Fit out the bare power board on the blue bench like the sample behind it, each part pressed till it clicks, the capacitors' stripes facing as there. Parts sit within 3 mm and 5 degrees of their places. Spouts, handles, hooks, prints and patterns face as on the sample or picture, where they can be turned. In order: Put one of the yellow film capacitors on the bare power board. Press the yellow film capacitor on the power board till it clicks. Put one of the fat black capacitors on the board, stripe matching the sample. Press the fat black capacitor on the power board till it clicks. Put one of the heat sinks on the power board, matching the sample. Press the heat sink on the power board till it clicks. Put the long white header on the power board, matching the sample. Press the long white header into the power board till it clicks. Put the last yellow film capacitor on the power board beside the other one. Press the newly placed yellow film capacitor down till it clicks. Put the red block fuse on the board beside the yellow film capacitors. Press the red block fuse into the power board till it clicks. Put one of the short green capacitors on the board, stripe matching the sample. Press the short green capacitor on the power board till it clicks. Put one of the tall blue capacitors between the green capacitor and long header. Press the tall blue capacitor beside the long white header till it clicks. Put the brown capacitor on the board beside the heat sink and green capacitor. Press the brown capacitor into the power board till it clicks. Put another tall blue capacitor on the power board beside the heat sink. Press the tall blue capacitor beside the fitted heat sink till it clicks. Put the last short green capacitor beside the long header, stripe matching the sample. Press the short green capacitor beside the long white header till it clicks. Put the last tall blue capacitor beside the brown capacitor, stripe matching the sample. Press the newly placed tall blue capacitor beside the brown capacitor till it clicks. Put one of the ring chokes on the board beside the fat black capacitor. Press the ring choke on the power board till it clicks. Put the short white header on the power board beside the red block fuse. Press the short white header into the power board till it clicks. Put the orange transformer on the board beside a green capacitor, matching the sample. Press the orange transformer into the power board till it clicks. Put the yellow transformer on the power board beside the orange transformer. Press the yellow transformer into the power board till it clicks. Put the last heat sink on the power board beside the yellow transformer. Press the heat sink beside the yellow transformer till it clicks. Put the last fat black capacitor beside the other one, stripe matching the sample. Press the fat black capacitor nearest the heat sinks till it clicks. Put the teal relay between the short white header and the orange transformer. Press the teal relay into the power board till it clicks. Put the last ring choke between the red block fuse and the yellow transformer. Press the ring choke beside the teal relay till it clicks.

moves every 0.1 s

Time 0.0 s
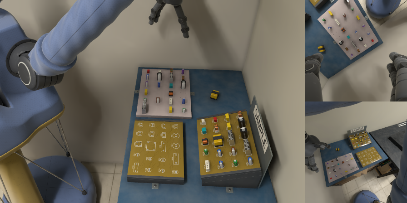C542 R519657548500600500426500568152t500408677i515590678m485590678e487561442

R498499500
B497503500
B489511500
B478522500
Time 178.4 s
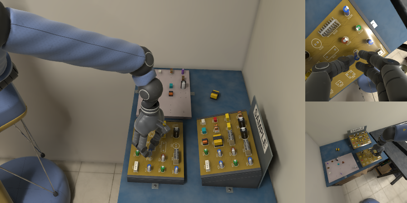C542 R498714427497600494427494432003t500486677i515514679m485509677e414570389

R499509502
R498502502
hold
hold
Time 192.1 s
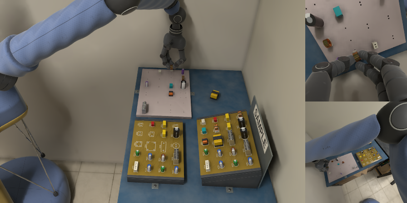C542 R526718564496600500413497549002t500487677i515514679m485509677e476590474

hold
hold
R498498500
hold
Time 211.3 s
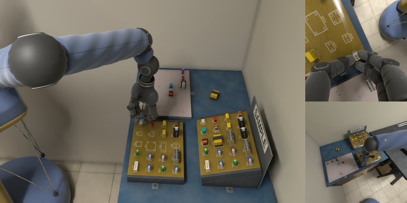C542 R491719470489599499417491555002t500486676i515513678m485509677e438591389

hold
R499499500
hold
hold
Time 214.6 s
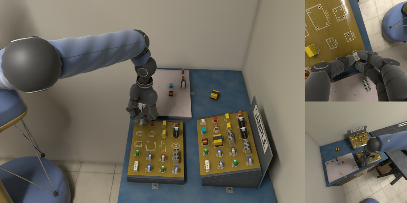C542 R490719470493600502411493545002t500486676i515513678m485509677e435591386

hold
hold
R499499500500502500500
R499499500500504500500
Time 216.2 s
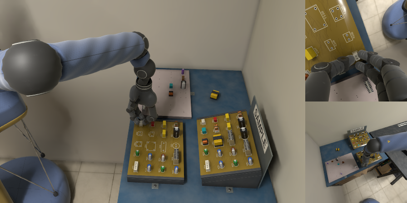C542 R490721470494600503413493548003t500486676i515513678m485509677e436593385

R498498500500495500500
hold
hold
Ri500498499
Rt500501500i500499500
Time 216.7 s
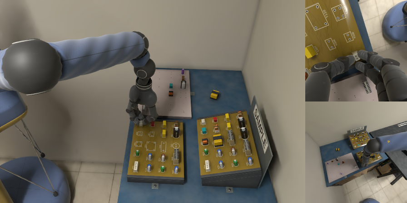C542 R490720470494600502411493546003t500486676i515513678m485509677e436592386

Rt500499500i500501500m500501500
Rt500498500i500502500m500503500
Rt500496500i500503500m500504500
hold
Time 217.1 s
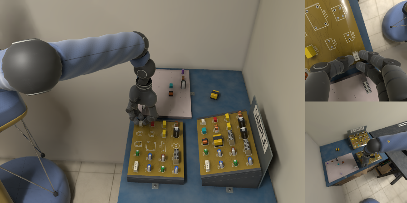C542 R490720470494600502411493546007t500484677i515515678m485511677e436592386

Rt500499500m500505500
Rm500504501
R499498500t500500499
R499494500t500499500m500502501
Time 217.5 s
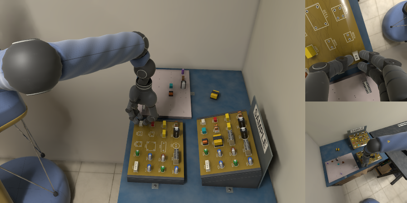C542 R490720470494600502411493546011t500482676i515517678m485515678e436592386

R498490501t500499500
R498488501
R497488500501500501500m500501500
R497492500
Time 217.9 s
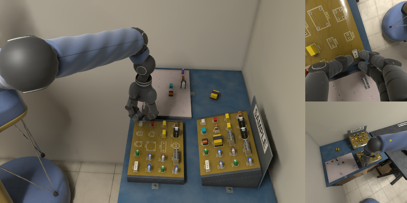C542 R490716470493600503411493546012t500482676i515517678m485516678e434590385

hold
hold
R492498501
R486498502500500501500
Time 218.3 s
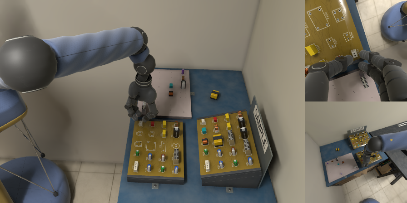C542 R489716470493600503411492546013t500482676i515517678m485517678e433590385

R487499501
R492502501
R496503501
R498503500
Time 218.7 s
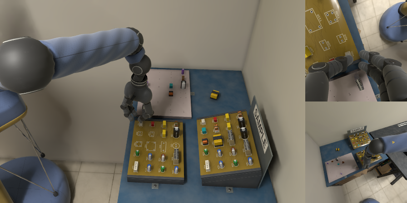C542 R485717471492600503412491546013t500482676i515517678m485517678e433591384

R499501500500498500500
R499500499500496500500
R501502498
R504505497t500499501
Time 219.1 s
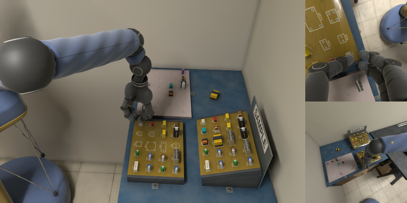C542 R485717471492600503410491543011t500483676i515517678m485517678e433591384

R506509496
R506513496t500495503
R504516497t500490505
R502517497t500485508
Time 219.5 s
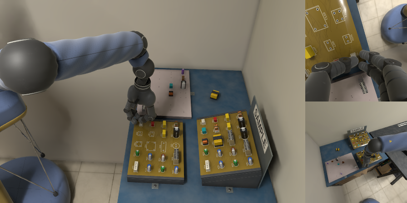C542 R489720469492600503410492543000t500495670i515517678m485517678e435592385

R498515499t500480510
R494512501t500475512
R488505504t500471513
R485496506t500470513
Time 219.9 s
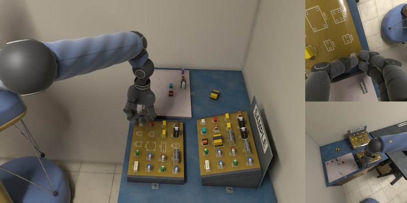C542 R488719469493600503410492543001t500493670i515517678m485517678e434592384

R488490505t500472511
R493486503t500476507
R497488501t500485503
Rt500510497
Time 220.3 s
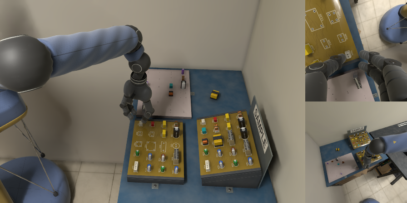C542 R485715471492600503410492543031t500464683i515517678m485517678e431589384

Rt500518495
Rt500517495
R499498501t500506497i500503500m500503500
R500495502t500499498i500505500m500505500
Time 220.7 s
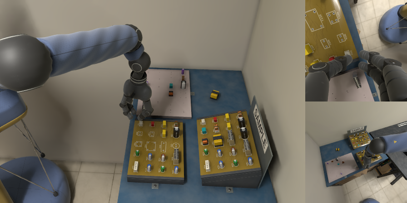C542 R485714471492600503410491543015t500480678i515517678m485517678e431589384

R502491504m500504500
R507488511500499499500e507495509
R513489519e515496516
R520491527499500499500
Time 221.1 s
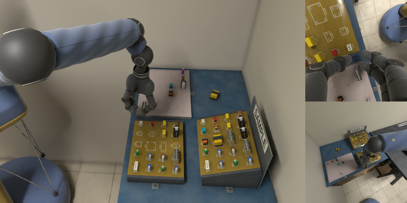C542 R488710476492600503410492542021t500477677i515521679m485521678e434587389

R524494533499500499500
R524497534500499499500e533511524
R524498534e530510524
R524498532500500498500e525501530
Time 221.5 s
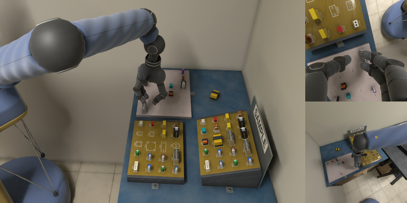C542 R500709491493600502409493541022t500477677i515521679m485521678e448588401

R523498533
R525498535500499498500
R527499536500499498500
R527500536500499498500
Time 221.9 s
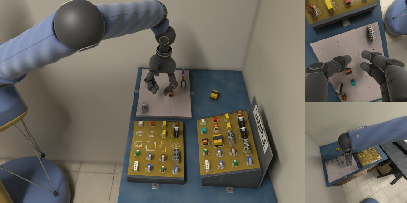C542 R511709506495600500409495541022t500477677i515521679m485521678e457585420

R525503534e522506534
R522505530e521509530
R518509524501500498500e517507526
R513511517e513507520
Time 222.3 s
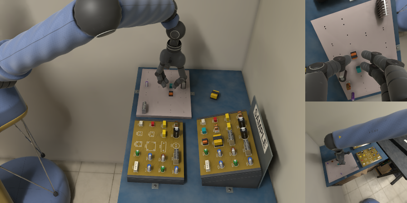C542 R521711518495600500409496540022t500477677i515521679m485521678e465585435

R507511510500499498500e510508512
R502509504e507508505
R499505501
R499501500
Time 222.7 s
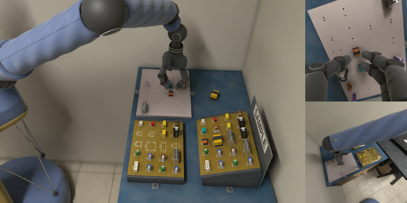C542 R524717522497600499408497539022t500477677i515521679m485521678e468587438

hold
hold
R498502500
R497506500
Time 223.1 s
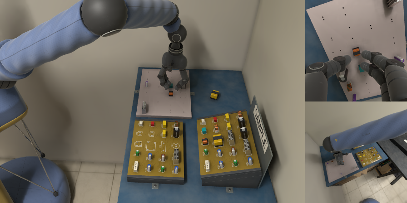C542 R524718522497600499408498539022t500477677i515521679m485521678e468587438

R497510499
R498512499
R498511500
R498507500
